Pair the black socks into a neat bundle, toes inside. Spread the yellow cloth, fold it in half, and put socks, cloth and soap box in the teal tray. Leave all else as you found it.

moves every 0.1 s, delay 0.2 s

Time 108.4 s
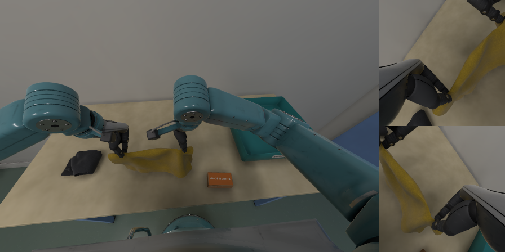C551 R493592306511594469469533589000t515534625i517550625m506545563e562567310 L445592301496594467489467406000t515463625i517449626m506455563e378559269 E495551

hold
hold
hold
hold
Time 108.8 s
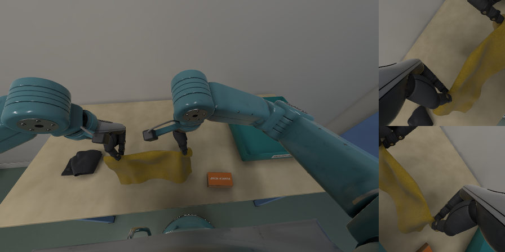C551 R494590304512594468469534589000t515534625i517550625m506545563e562565311 L445590299496594466489466407000t515463625i517449626m506455563e378558269 E495551

hold
hold
hold
hold
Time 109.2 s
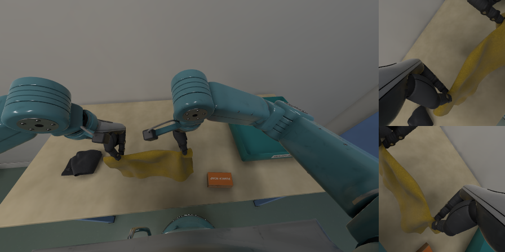C551 R494590304512594468469534589000t515534625i517550625m506545563e562565311 L445590299496594466489466407000t515463625i517449626m506455563e378558269 E495551

hold
hold
hold
hold
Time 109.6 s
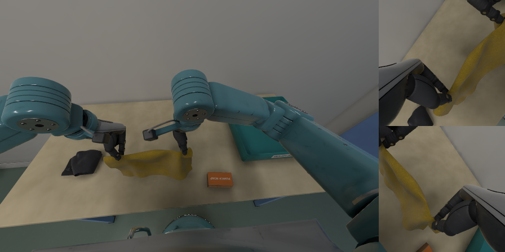C551 R494590304512594468469534589000t515534625i517550625m506545563e562565311 L445590299496594466489466407000t515463625i517449626m506455563e378558269 E495551

hold
hold
hold
hold
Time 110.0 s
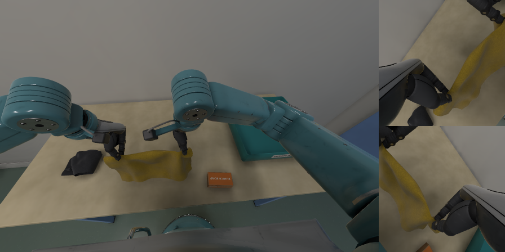C551 R494590304512594468469534589000t515534625i517550625m506545563e562565311 L445590299496594466489466407000t515463625i517449626m506455563e378558269 E495551

hold
hold
hold
hold
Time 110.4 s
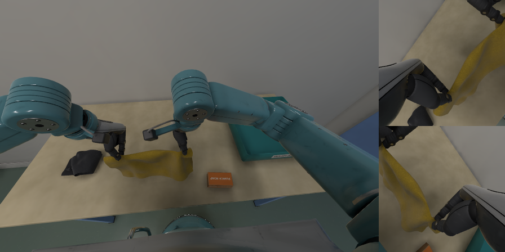C551 R494590304512594468469534589000t515534625i517550625m506545563e562565311 L445590299496594466489466407000t515463625i517449626m506455563e378558269 E495551

hold
hold
hold
hold
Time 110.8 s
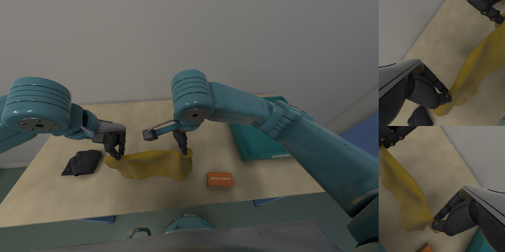C551 R494590304512594468469534589000t515534625i517550625m506545563e562565311 L445590299496594466489466407000t515463625i517449626m506455563e378558269 E495551

hold
hold
hold
hold
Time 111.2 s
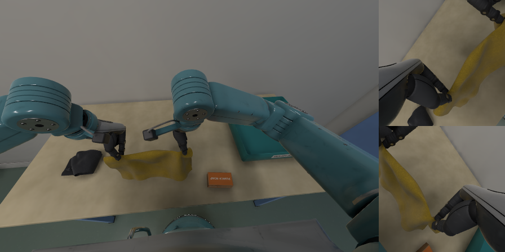C551 R494590304512594468469534589000t515534625i517550625m506545563e562565311 L445590299496594466489466407000t515463625i517449626m506455563e378558269 E495551

hold
R500513505e508496501 L499513505
R499526511501500500500e515491502 L499526511
R499533520503500501500e518487503 L498534519503500500500
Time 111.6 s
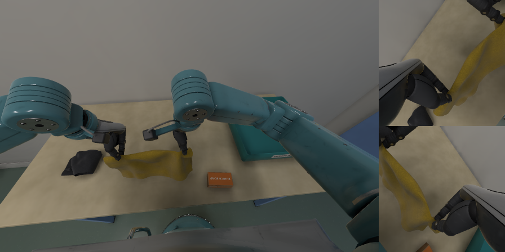C551 R493591304511594468469534589000t515534625i517550625m506545563e563565311 L445590299496594466489466407000t515463625i517449626m506455563e378559269 E495551

R498534526506500503500e516490501 L498535526507500499500
R498533531508500503500e513501498 L497533531509500499500
R498530535509500503500e509508496 L497530534510500499500
R498528537508500504500e506515494 L497528537509500499500
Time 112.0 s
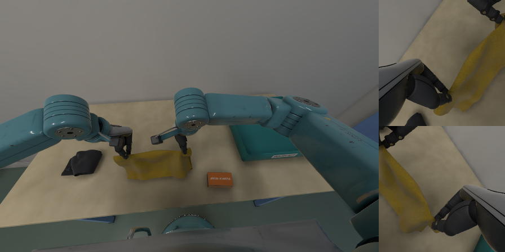C551 R493605314510596474468528591000t515534625i517550625m506545563e569562311 L444605309497596471489471405000t515463625i517449626m506455563e379565266 E495551

R497526538508500504500e504516494 L496526538509500498500
R497525539509500503500 L496524539510500498500
R497524540509500503500 L496524539510500499500
R497523540509500503500 L496523540509500499500
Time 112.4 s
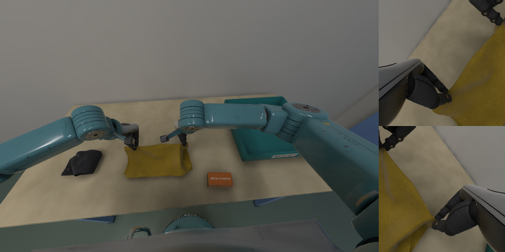C551 R491616330506599485467516593000t514535625i517550625m506545563e570567309 L443617325498599484488483402000t515463625i517449626m506455563e381570266 E495551

R497522540509500503500 L497522540509500499500
R497520537507500503500 L497519538508500499500
R498517533505500503500e492504499 L497517534506500499500
R498513526 L497513527504500499500
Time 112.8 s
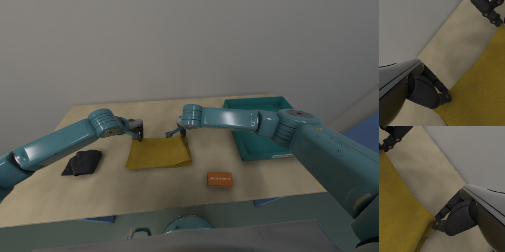C551 R490626347502600497467504594000t513535625i517550625m506545563e568571308 L441627342499600495488495401000t515463625i517449626m506455563e386575269 E495551

R498510519502500501500 L498509520
R499506510 L499505511
R500502504t508517492i503487491 L500501504
hold
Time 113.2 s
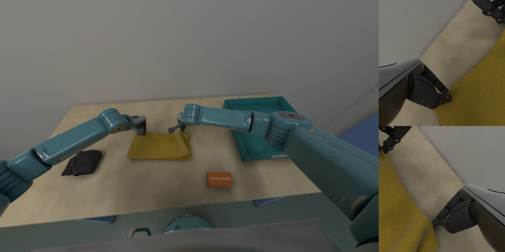C551 R489632358501600500467500594000t510551619i520533617m506545563e565572308 L440632352500600499488499401000t515463625i517449626m506455563e390577272 E495551

hold
hold
Rt508511496i501494497
Rt507507497i501497498m500500499
Rt506501501i500503501m500501497
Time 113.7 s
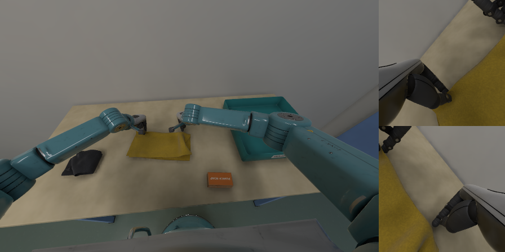C551 R489632358500600500467500594000t509551619i519536620m506545563e565572308 L440632353500600500488500401000t515463625i517449626m506455563e390577272 E495551

Rt506495503i500507502
Rt505490505i499513504m500500499
R500499500t505492504i500511504m500499502 L500500501t503469486i506530484
R500495500t504487504i499516505m500499505 L500500502t502481492i503517492m500501503
R500492500t504479504i499526506m500499508 L501500503t501501498i500495499m500501506
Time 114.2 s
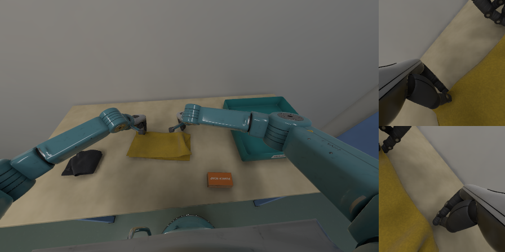C551 R489632358500600500467500594000t509548621i519539619m506546560e565572308 L440632353500600500488500401000t515463625i517449626m506455563e390577273 E495551

R500491500t503476504i498530505m500499508 L501500503t500512500i498483500m500503509
R500491500t504481502i499523502m500500506 L500499503t499514500i497482499m500501508
R500490500i499510500m500500506 L500499503t499513501i497484500m500500503
R500491500i499503500m500499505 Lt499505500i499494500m500500502
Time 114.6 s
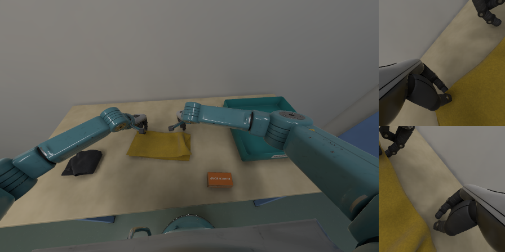C551 R489629358500600500467500594011t512529625i518565625m506544569e566570308 L440632354500600500488500401004t516468624i516440625m506457570e391577273 E495551

Rt501499500 L500500502t500501500m500499502
Ri498500500 L500500503i500502500
Rt502500499 L501499503
R501499498499502500500 L500496502500501500500i500501500
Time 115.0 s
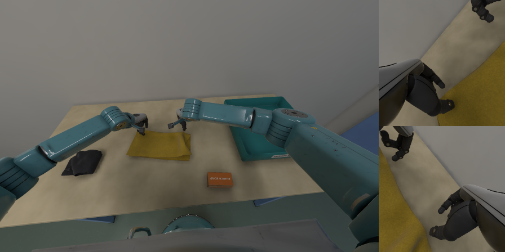C551 R489626358500600500467500594020t513522625i517571625m506543574e566569309 L440632355500600500488500401018t515476624i515429625m507457573e392577274 E495551

R503495489498508499500i500500501 L497485501498505501500
R505492482497513499500t501500500i500500501 L492477499497509501500i500499500e489481503
R505492480497514499500 L487479496497510501500t500501500
R505494484497512499500i499499500e499498501 L485486494497509500500
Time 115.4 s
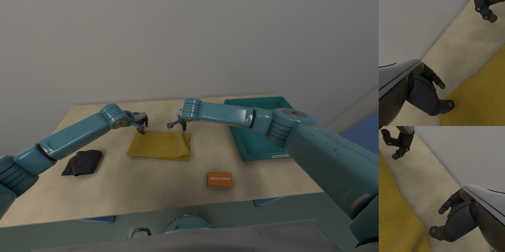C551 R490625355501600498474502597019t515523624i516571625m506543574e566570309 L440627356500600498483498401018t515476624i515430625m507456574e390573275 E495551

R502497491498507499500 L490493496
hold
R500500499500500500500
hold
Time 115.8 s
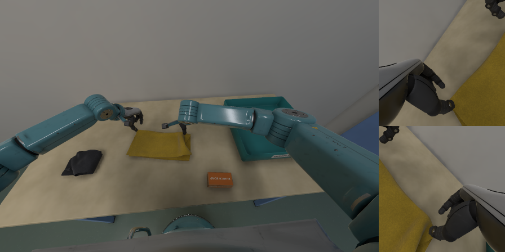C551 R492622349501600495488505599019t515523624i515570625m506543574e566569309 L435622354499600495473495404019t515477624i515429625m507456574e386569274 E495551

R500500500
R501503501t500501500i500498500 L501503501
R502511502500501500500t500506499i501494499m500500499 L503511503500500501500
R504519502500502500500t500501500i500499500m500501500 L505519505
